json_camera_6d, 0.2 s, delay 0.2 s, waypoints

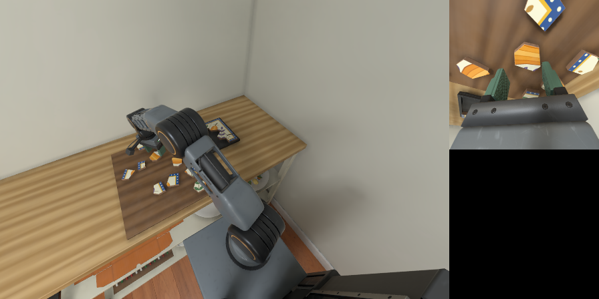R -331 3 770, 0 64 76, -94 -25 22, 61. Base. Camera 646, 0 -64 -76
{"arm": {"position": [-0.331, 0.003, 0.770], "rotation": [-0.334, 0.722, -0.606, -0.943, -0.252, 0.219], "gripper": 0.061}, "base": [0.000, 0.000, 0.000]}

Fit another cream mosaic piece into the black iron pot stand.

{"arm": {"position": [-0.341, 0.012, 0.766], "rotation": [-0.304, 0.726, -0.617, -0.953, -0.229, 0.199], "gripper": 0.061}, "base": [0.000, 0.000, 0.000]}
